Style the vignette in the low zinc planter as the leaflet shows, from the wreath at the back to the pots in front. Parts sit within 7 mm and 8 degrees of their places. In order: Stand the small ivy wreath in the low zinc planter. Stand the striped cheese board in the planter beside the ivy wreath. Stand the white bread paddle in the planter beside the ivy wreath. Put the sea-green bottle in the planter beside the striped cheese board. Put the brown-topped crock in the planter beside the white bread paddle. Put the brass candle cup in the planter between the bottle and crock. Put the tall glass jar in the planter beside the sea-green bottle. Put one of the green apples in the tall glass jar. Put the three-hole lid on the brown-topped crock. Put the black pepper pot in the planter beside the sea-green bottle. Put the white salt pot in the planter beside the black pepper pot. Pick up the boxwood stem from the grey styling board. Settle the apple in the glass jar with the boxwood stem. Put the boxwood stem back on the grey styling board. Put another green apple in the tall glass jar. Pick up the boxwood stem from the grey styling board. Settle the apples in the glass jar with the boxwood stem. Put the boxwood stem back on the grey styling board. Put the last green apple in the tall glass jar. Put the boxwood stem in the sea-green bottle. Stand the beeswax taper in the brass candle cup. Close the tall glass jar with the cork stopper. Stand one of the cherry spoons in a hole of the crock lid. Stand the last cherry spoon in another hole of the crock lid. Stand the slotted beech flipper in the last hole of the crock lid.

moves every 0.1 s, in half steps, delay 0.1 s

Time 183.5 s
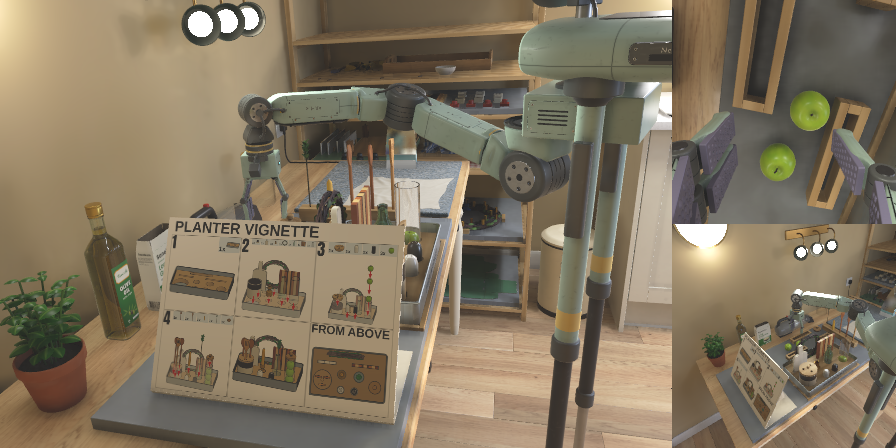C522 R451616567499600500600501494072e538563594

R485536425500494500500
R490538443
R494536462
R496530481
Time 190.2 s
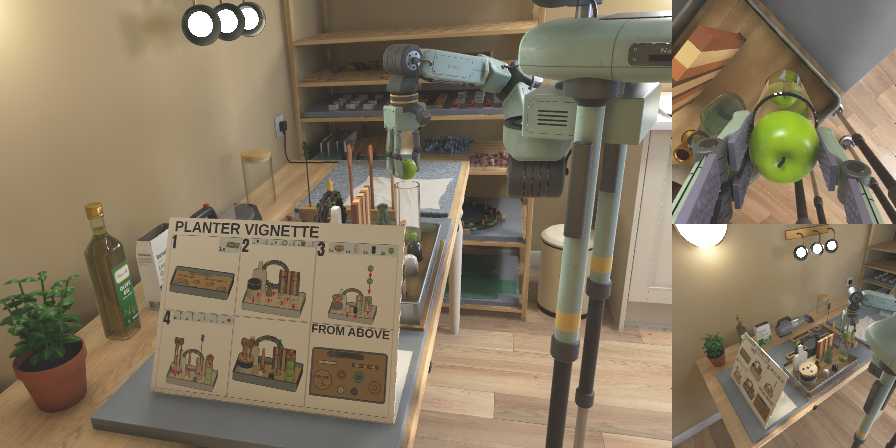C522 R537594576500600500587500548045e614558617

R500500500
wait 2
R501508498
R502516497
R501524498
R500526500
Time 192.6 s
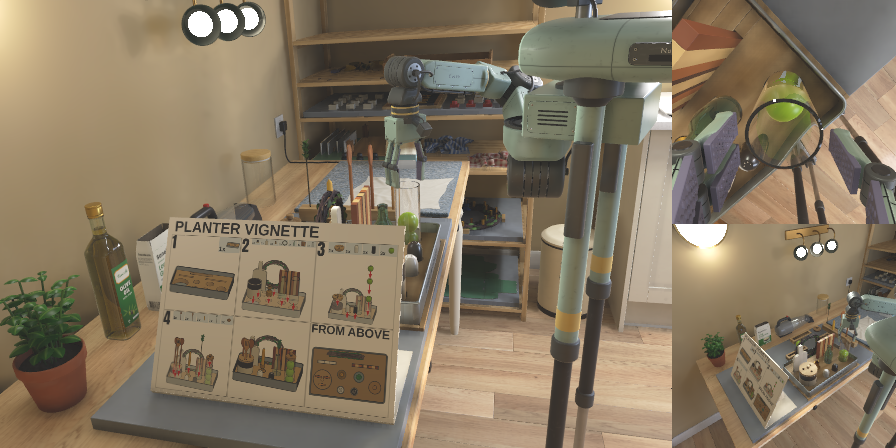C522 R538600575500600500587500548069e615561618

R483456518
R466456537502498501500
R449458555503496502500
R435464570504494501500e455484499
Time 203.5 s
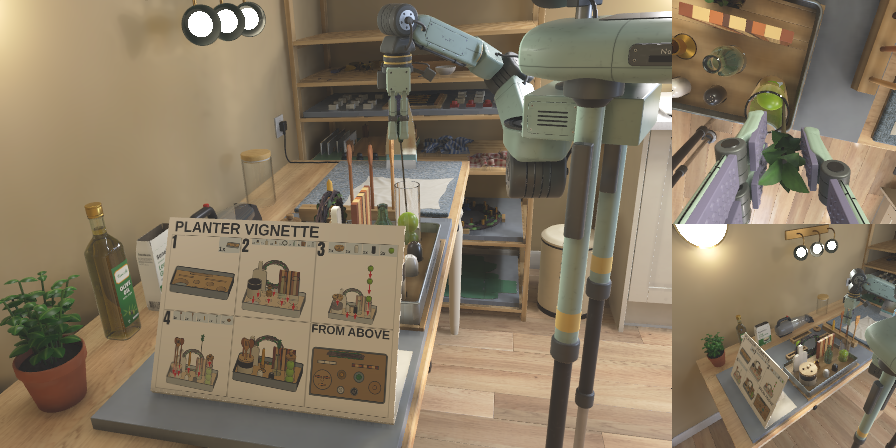C522 R534574581498600502505498600025e608552615

R500502493
R499498490
R501494491
R499492494
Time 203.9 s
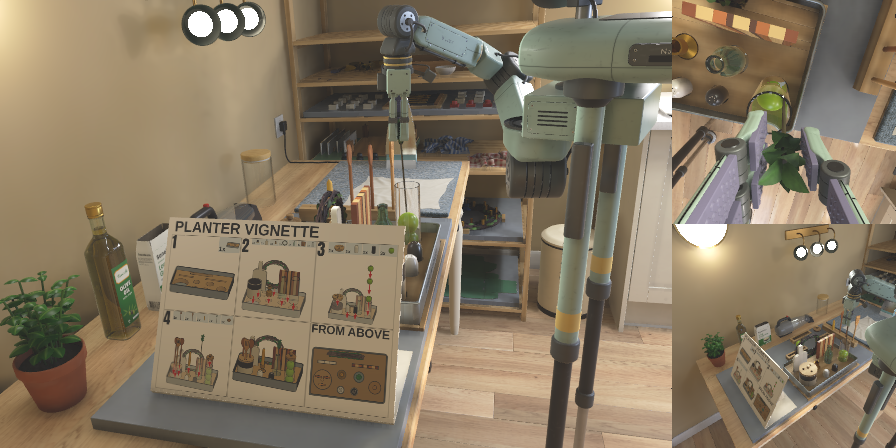C522 R534574579498600503504497600025e608552615

R501492496
R499496497
hold
hold
R499498497
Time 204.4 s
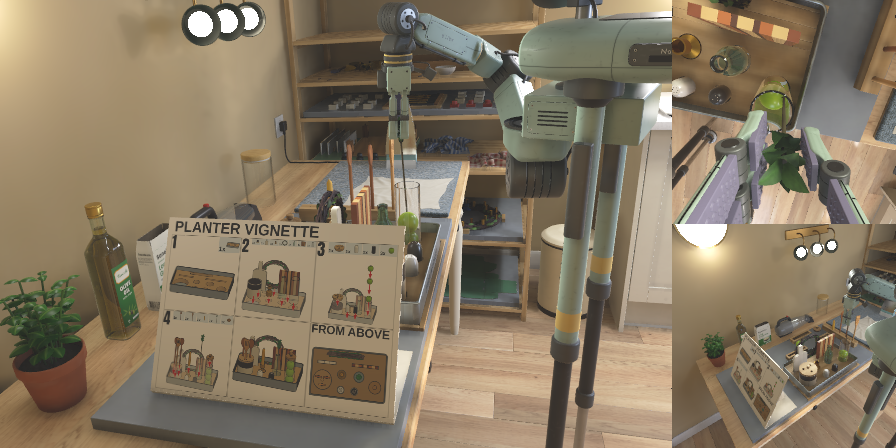C522 R534573578498600503505497600025e607551615

R499496494
R499494494
R499494494
R500494493
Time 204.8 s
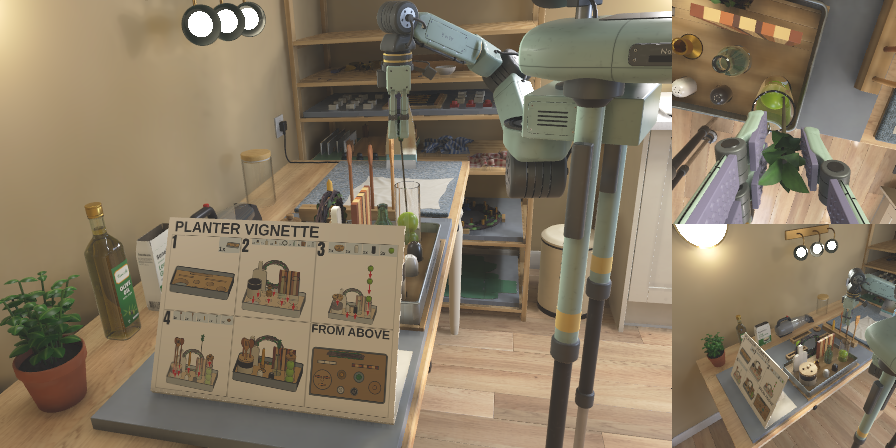C522 R533572577498600503504497600025e607550614

R500496493e502488494
R500496493e502488494
R500496493e499494497
R501498491
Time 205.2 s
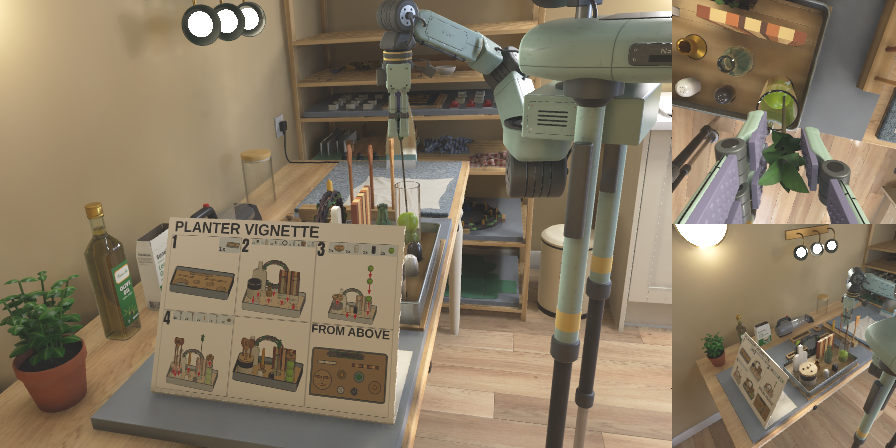C522 R533571576498600503505498600025e607548613

R500498493
hold
R499500497
hold
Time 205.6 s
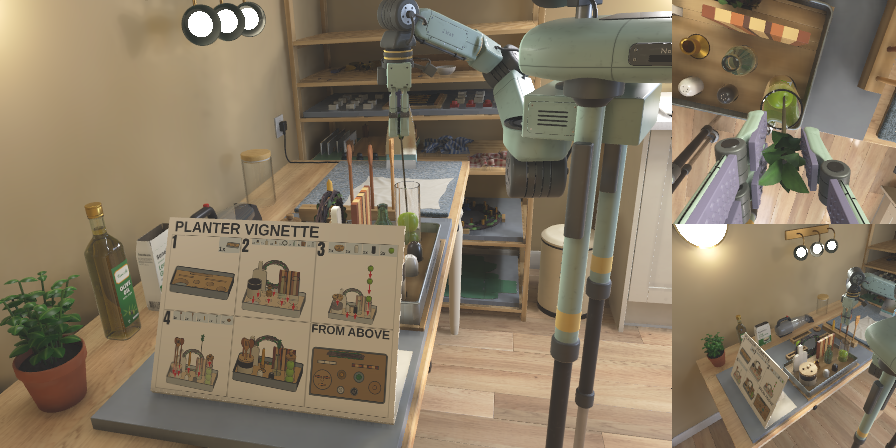C522 R533570575498600503504497600025e606548613

hold
hold
R499502497
R501502496
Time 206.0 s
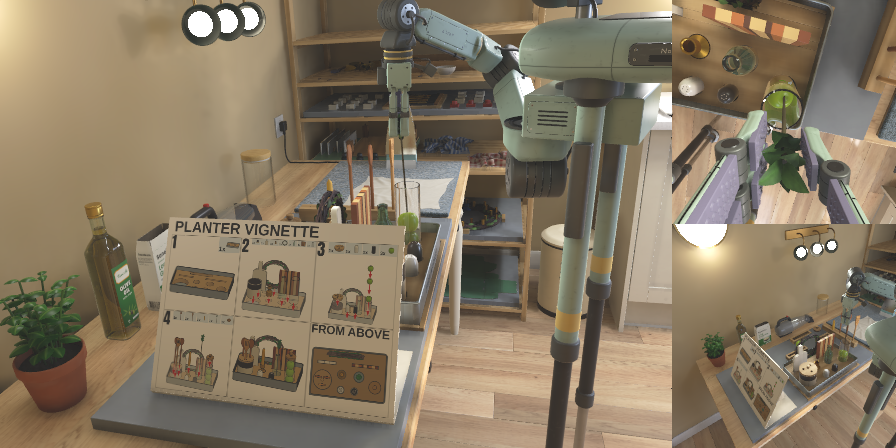C522 R533570575498600503504497600025e606547613

R500502493
R500504493
R500504493
R499504494
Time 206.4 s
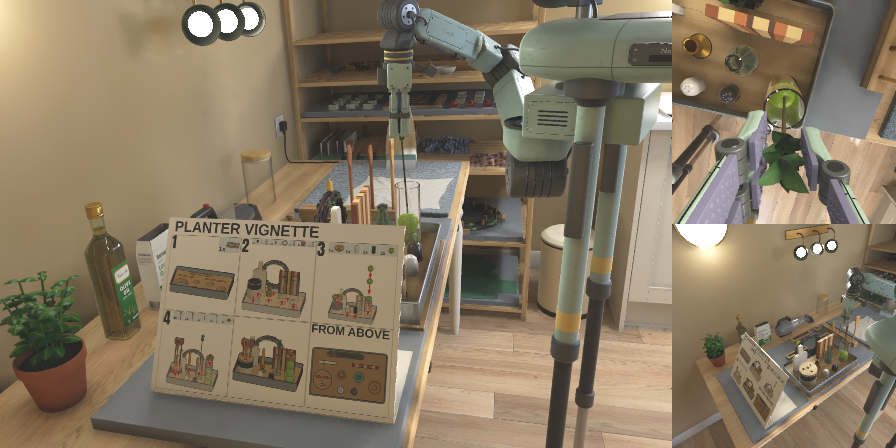C522 R534570573498600503505497600025e606547613

hold
R499504497
hold
hold
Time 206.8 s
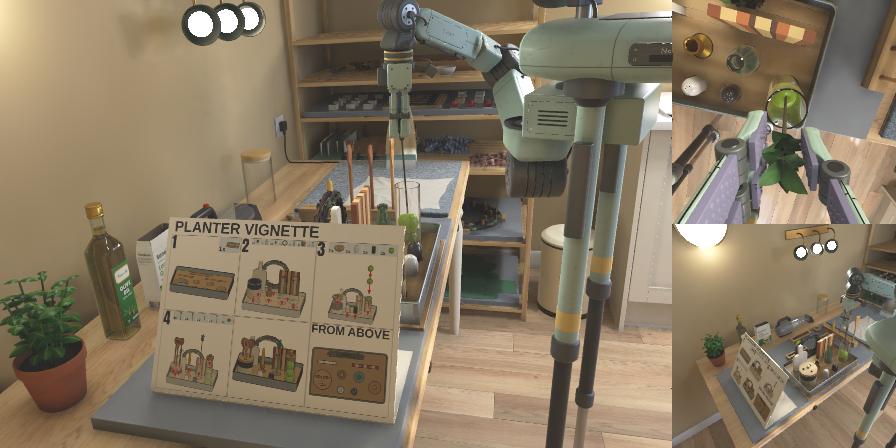C522 R534570573498600503505497600025e605547613

hold
R499504497
R499506494
R497506493
R498506492
R498506492
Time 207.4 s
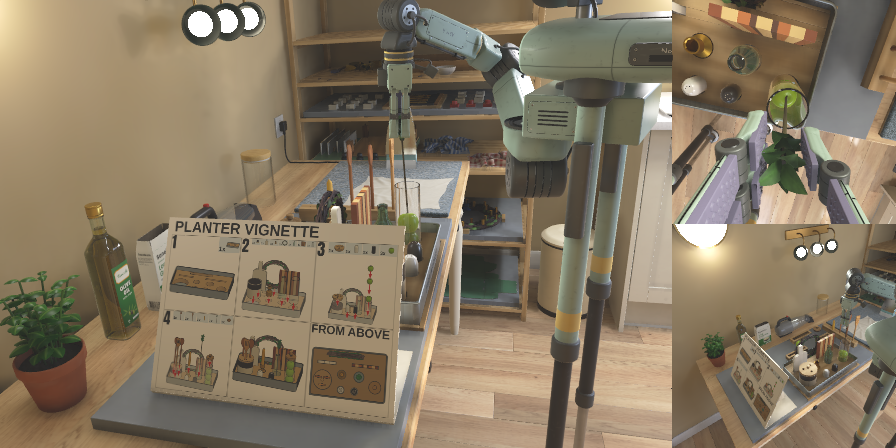C522 R534570572498600504504496600025e605546612

R500506493
R500506493
R500506493
hold
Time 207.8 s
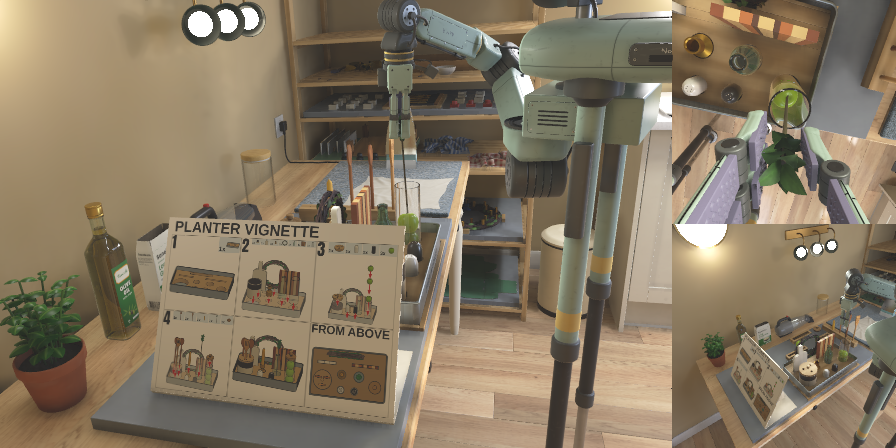C522 R534570571498600505505495600025e605546612

R499506494
hold
hold
hold
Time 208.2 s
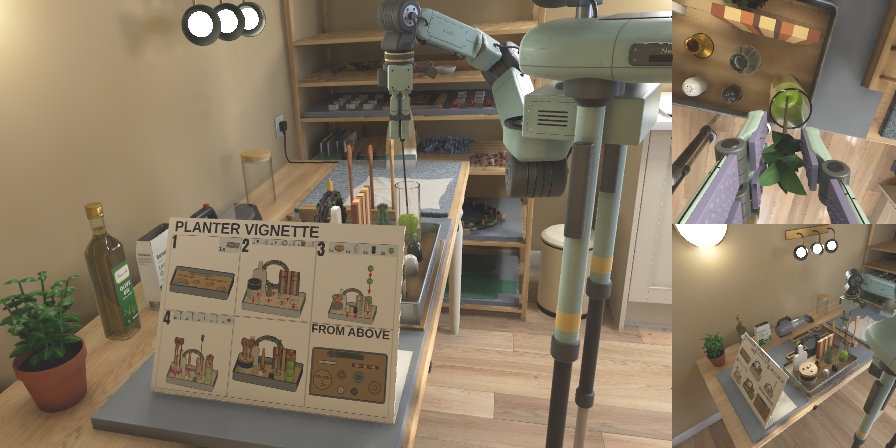C522 R534570570498600506505495600025e605545612

R499506502
R498506506
R499506509
R499506509
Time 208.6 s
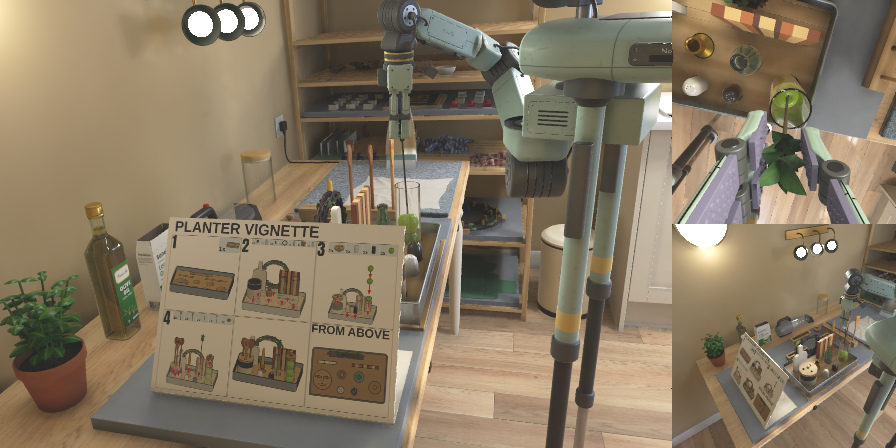C522 R534570571498600504504496600025e605546612

hold
R499504502
hold
hold
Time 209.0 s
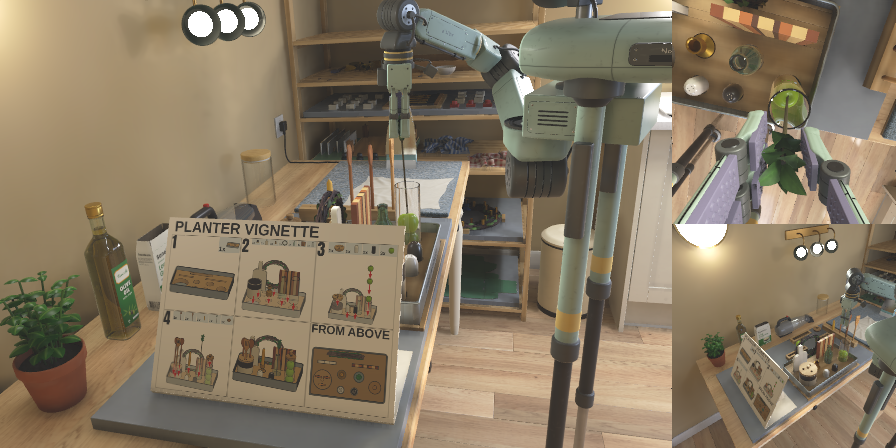C522 R533570572498600503504497600025e605547613

R499502502
R499500502
R500496500
R500494500
hold
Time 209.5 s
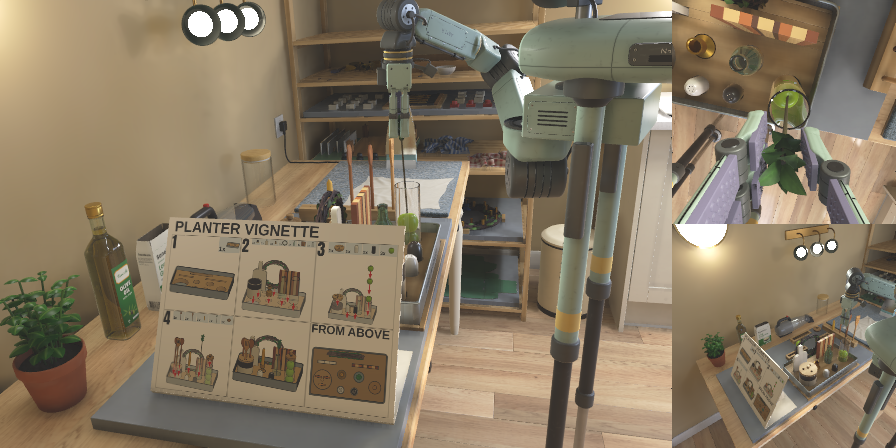C522 R533570572498600502504498600025e605547613

R500498500
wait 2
R501500498
R501500496
R502500494
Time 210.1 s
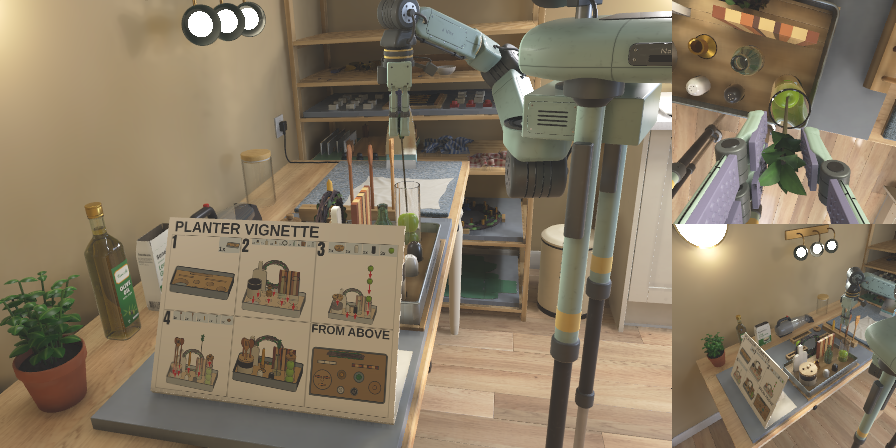C522 R533569572498600502505498600025e605547613

R503500492
R503500492
R500500493
R499502494
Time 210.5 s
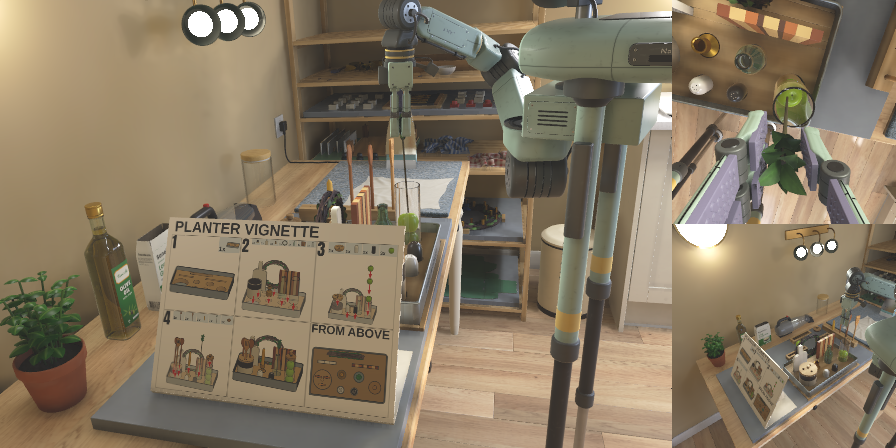C522 R534569570498600502505498600025e605546612

R501504496
R501504496
R502504494
R502504494
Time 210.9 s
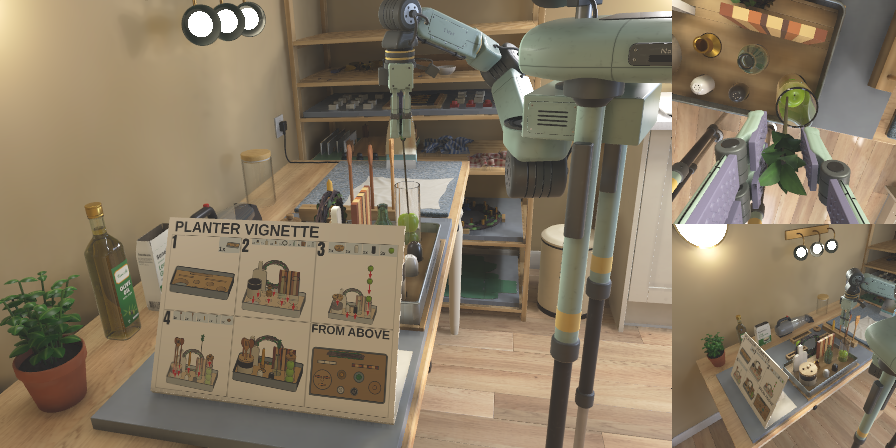C522 R534570569498600502505498600025e605546612

R500504493
R499504494
R501504496
hold
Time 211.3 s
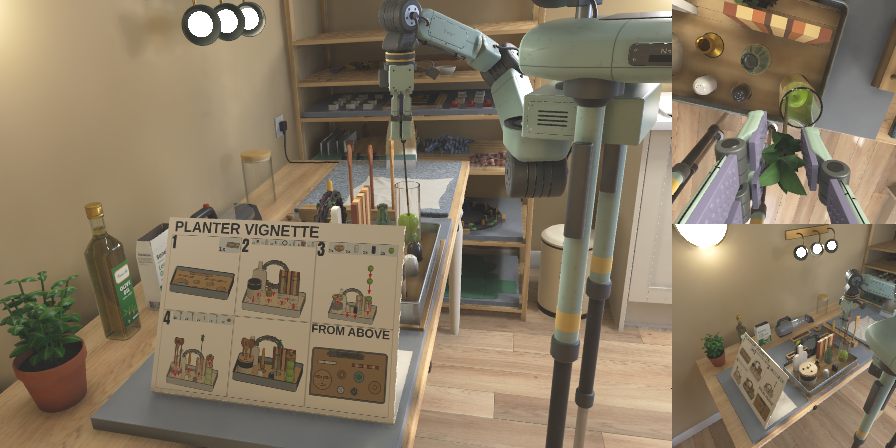C522 R534571568498600502505498600025e604546612

hold
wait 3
R499498502
R499494504e505492496
R499494504e505494496
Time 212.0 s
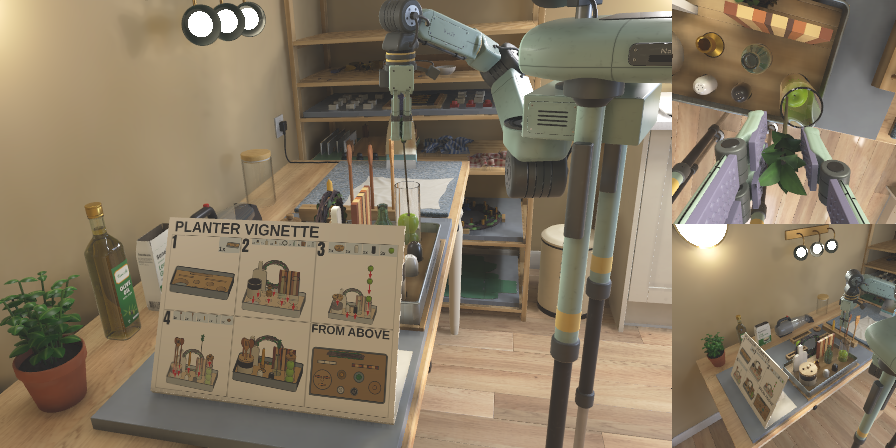C522 R534571568498600502505498600025e604546612

R501496506
R500500507
R498500506
R499504502
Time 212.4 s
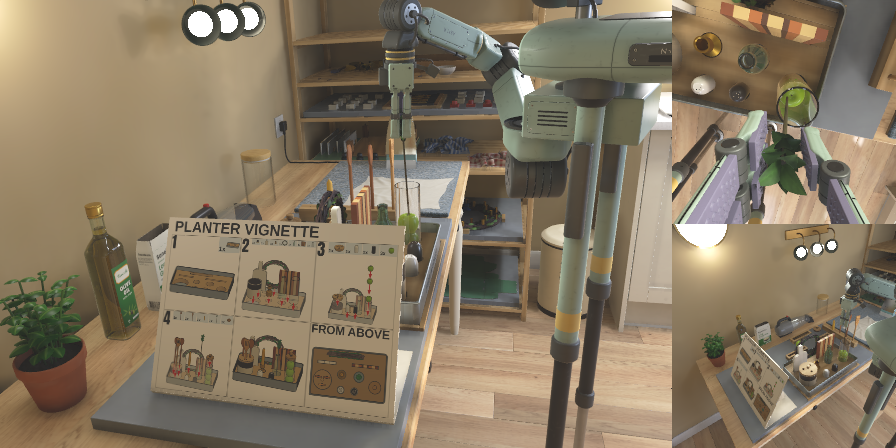C522 R534570569498600502505498600025e605546612

hold
R501504496
R500504493
R501504491
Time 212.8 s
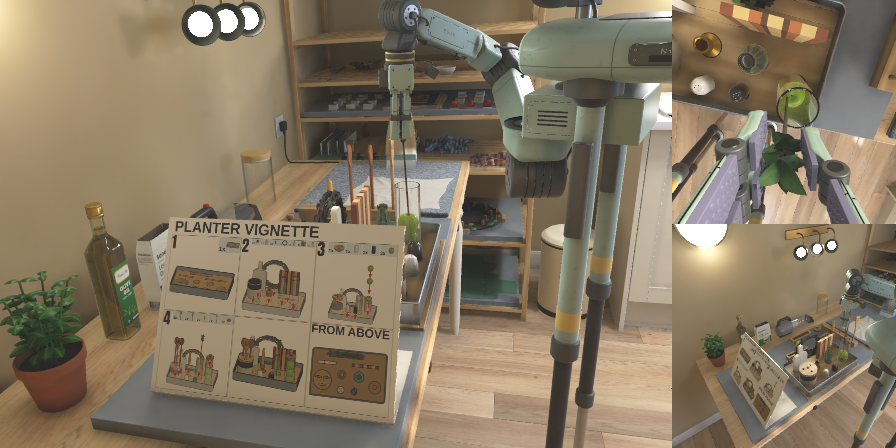C522 R534571569498600502505498600025e605546612

R500502493
R500502493
R502502494
R501502496
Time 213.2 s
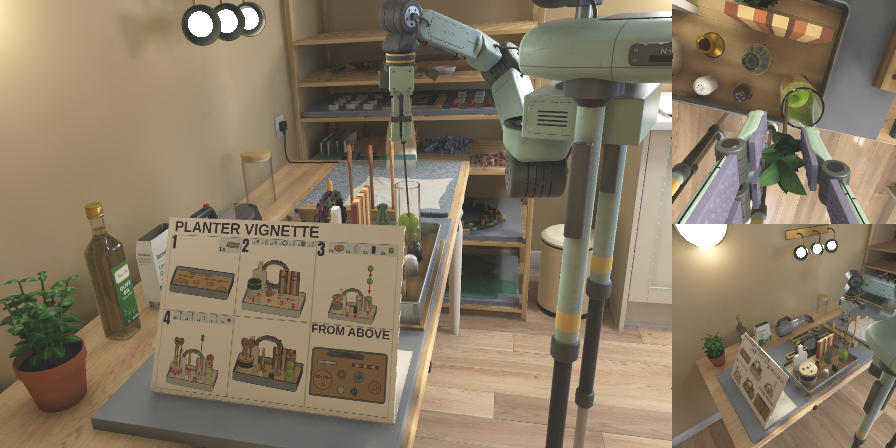C522 R534571567498600502505498600025e605546612

hold
hold
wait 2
R501496503
R501492506
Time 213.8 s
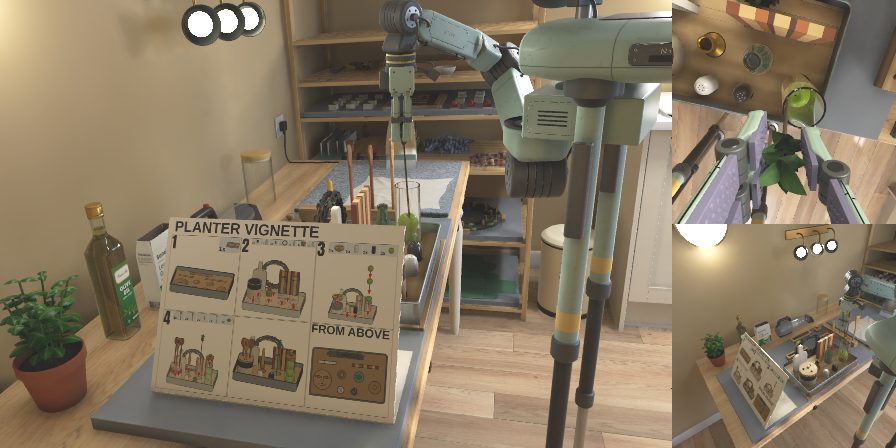C522 R534571567498600502505498600025e604546612

R501492510
R501494510
R499496509
R499496509
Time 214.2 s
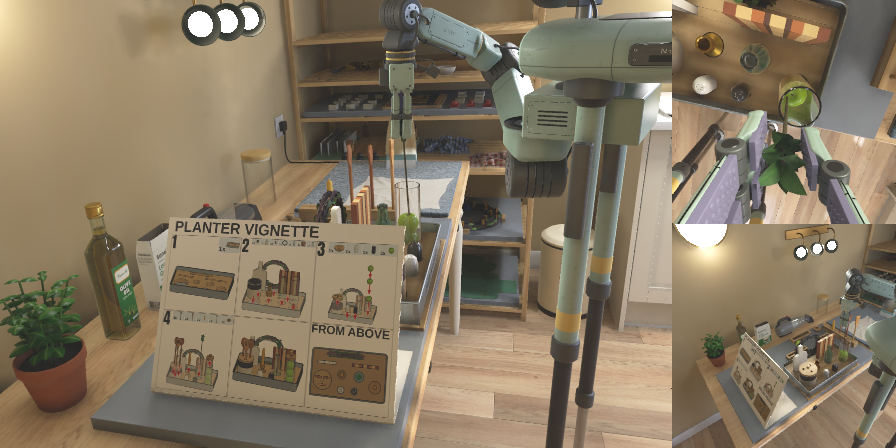C522 R534570569498600502504498600025e605546612

hold
hold
hold
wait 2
R499502497
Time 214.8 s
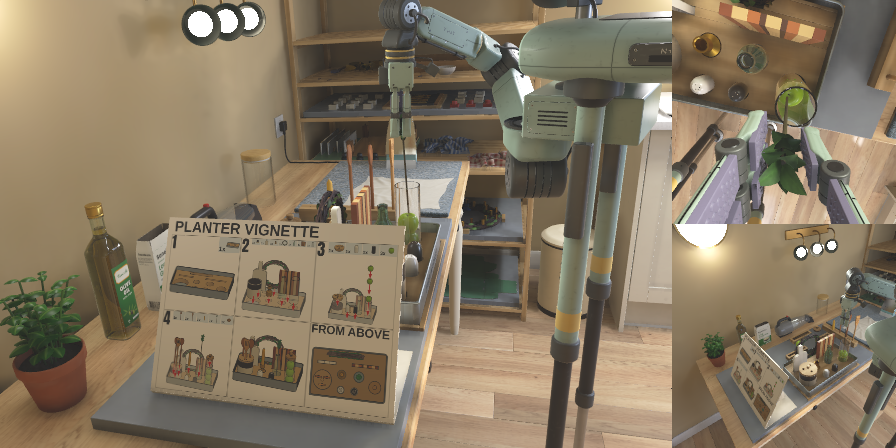C522 R534569570498600502505498600025e605546612

R499506494
R499508497
R500508500
R501504498
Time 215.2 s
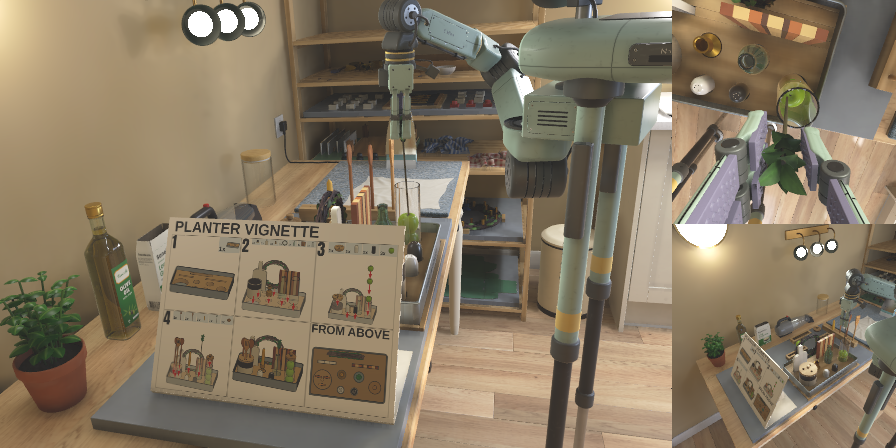C522 R534571569498600502505498600025e605546612

R501502496
R499502494
R499502494
R501502496
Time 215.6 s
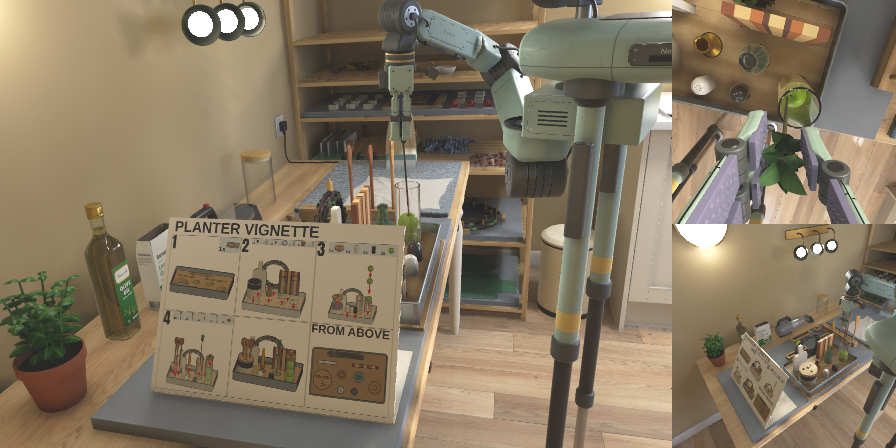C522 R534571568498600502505498600025e604546612

R502504494
R502504494
R500504493
hold
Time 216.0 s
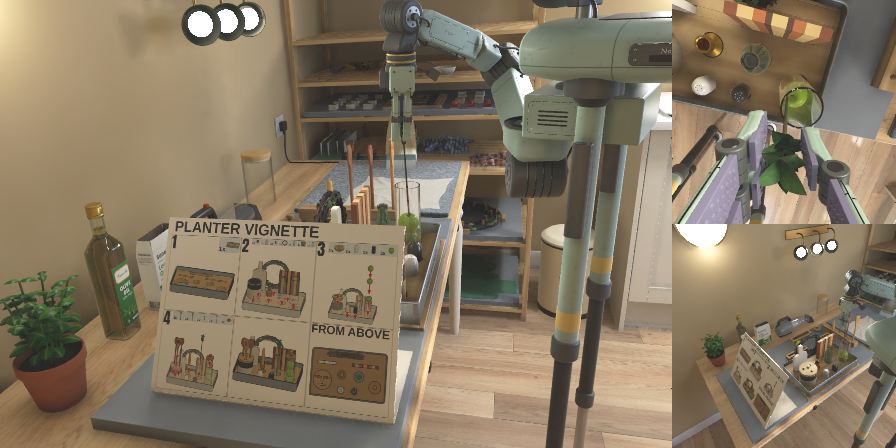C522 R534571567497600503505497600025e604546612

hold
hold
R501494503
R500490507e505492496
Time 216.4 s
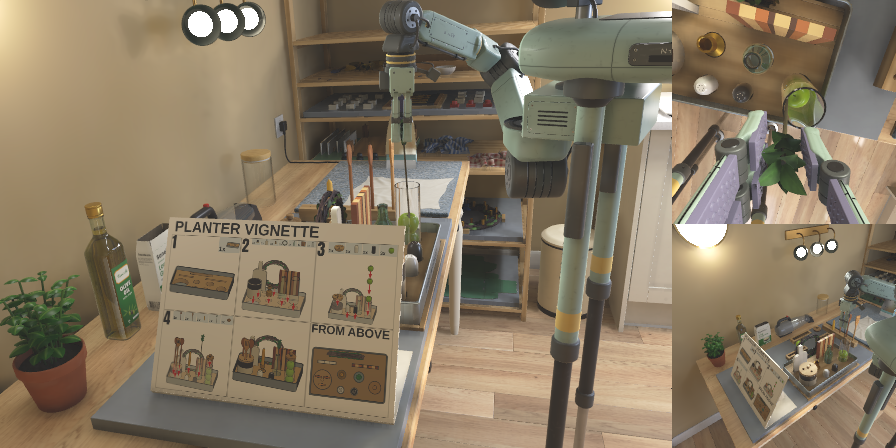C522 R534572567498600502504498600025e604546612

R499488516
R498490528
R498496535
R496502538
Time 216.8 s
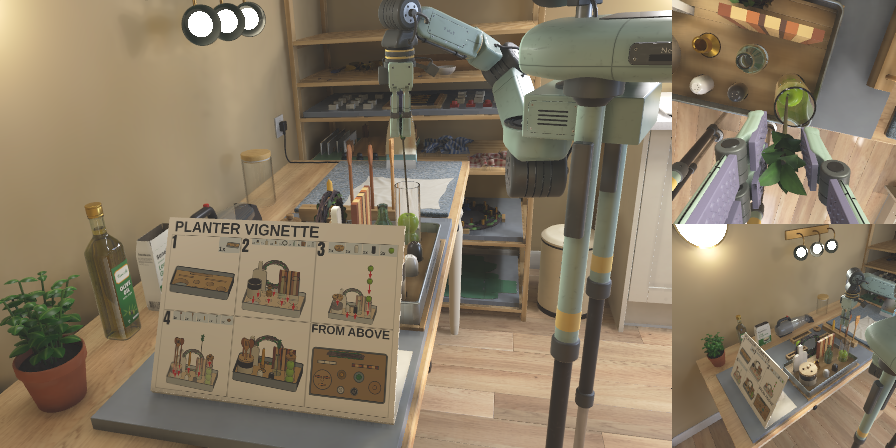C522 R534569571498600502505498600025e605546612

R497506537
R497512529
R498516518
R500518507
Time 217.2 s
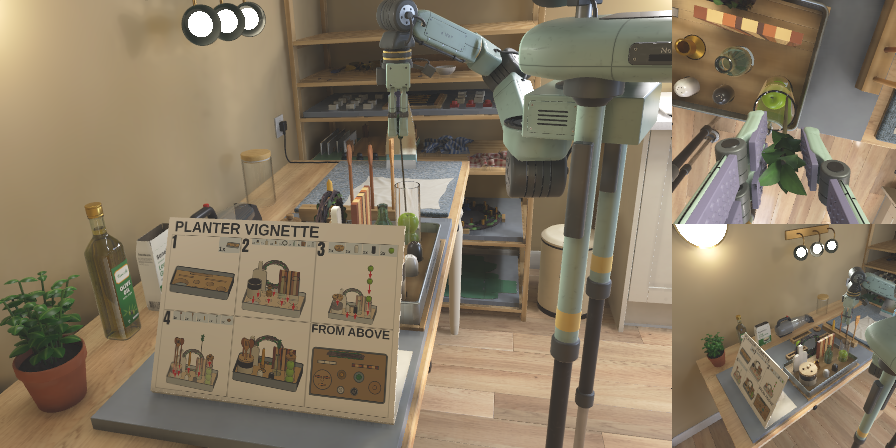C522 R533571578498600502505498600025e606550614

R501516503
R500516500
R500514500
R500510500
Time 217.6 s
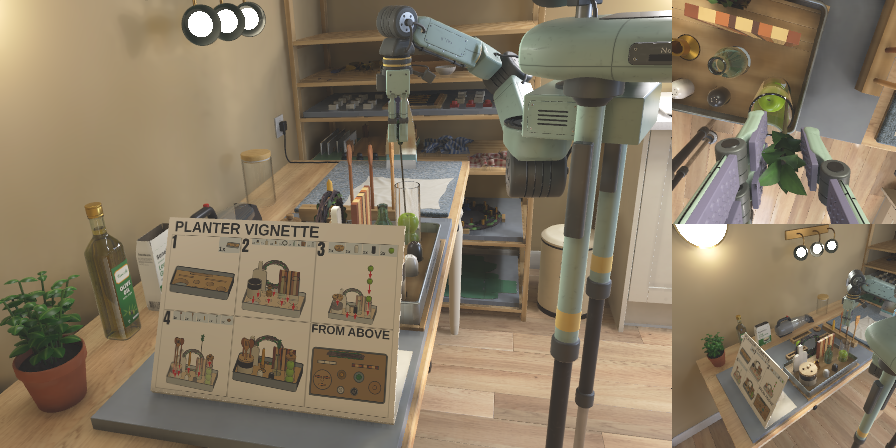C522 R533575579498600502505498600025e607552615

R500506500
hold
hold
hold
R501500496
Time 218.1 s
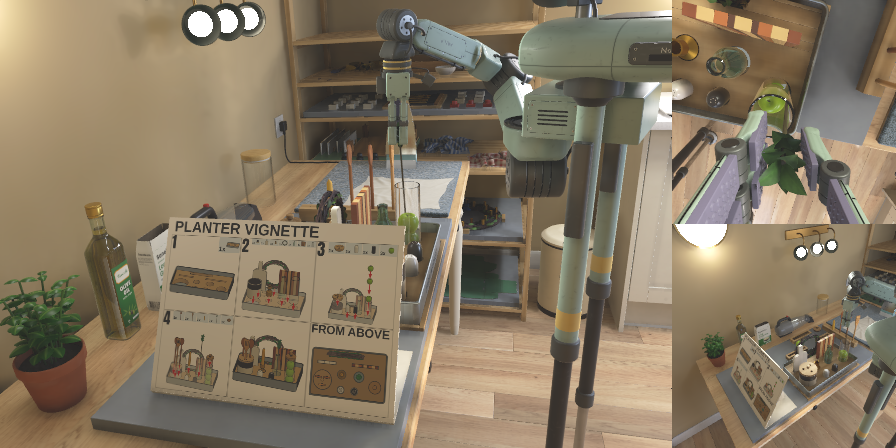C522 R533576579498600502505498600025e607553616

R502498494
R501498496
R499496497
hold
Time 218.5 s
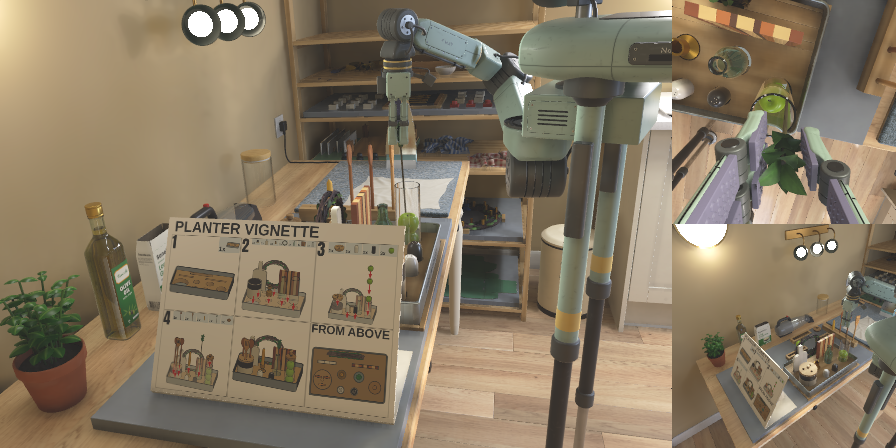C522 R533576578498600503504497600025e607552615

R500494500e503492495
R500494500
R500494500
hold
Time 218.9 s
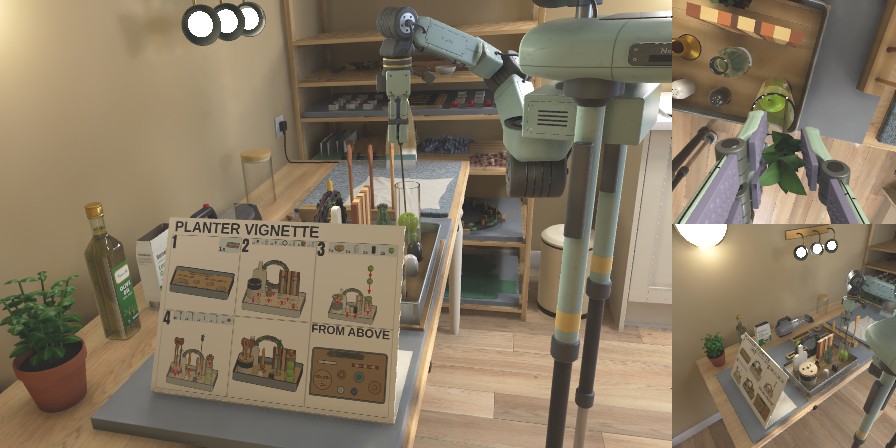C522 R533574578498600502505498600025e607551615

R500498500
hold
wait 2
R500504500
R501506503
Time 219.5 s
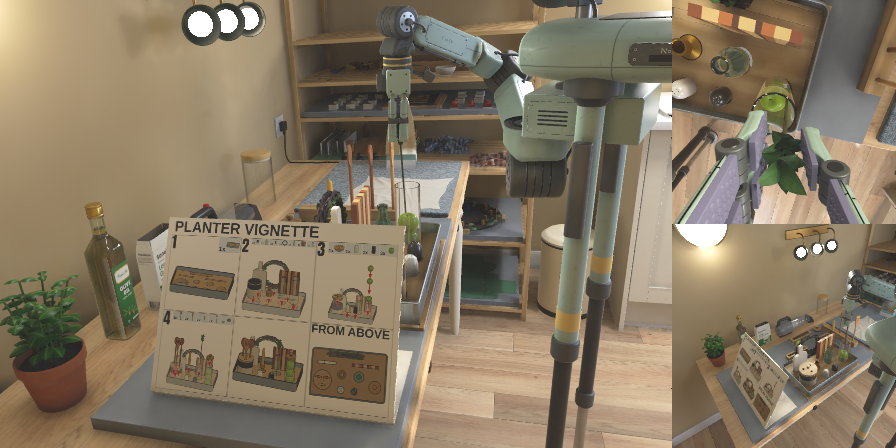C522 R533574578498600502505498600025e607551615

R501508503
R500508500
R501506496
R500502493
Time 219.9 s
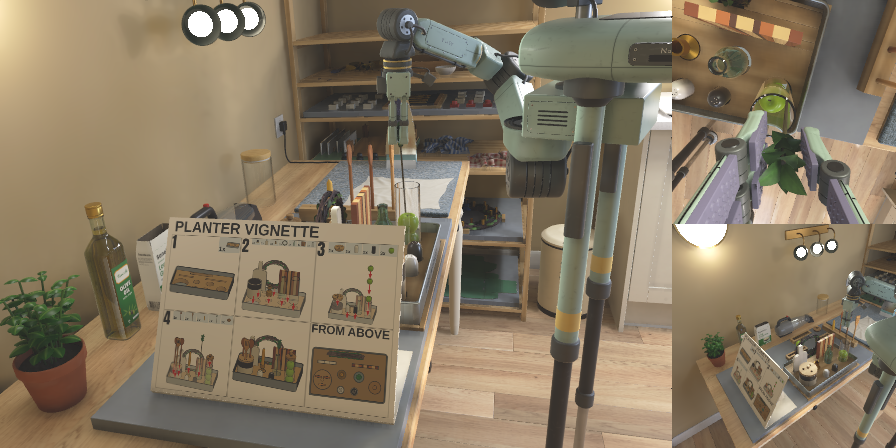C522 R533576578498600502505498600025e608552615

hold
R499498497
R499496497
R499494497
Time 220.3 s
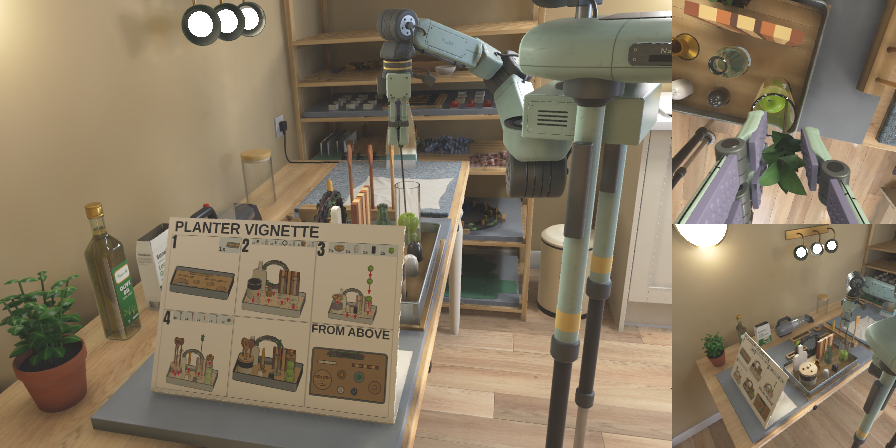C522 R533576577498600503504497600025e607551615

R501492498
R500494500
R500496500
hold
